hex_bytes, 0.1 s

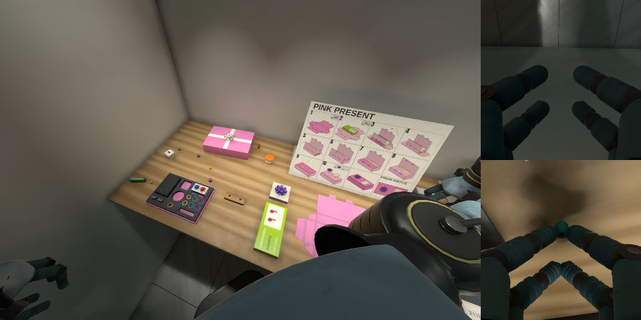R 664 521 239, -9 99 -12, 81 0 -59, 7, tips 19 -11 131, 19 12 131, -19 6 130, -19 -6 130. L -427 456 15, 0 100 0, -35 0 -94, 20, tips 19 18 130, 19 -19 131, -19 -19 131, -19 19 131. Base. Head -29 49. Camera 565, 0 75 66, 100 0 0

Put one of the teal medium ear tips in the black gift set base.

7F47F67A3800800800FFF800800800800800800800800800800800800800800800800800800D0E800800800800800800800800800800800800800800800800800
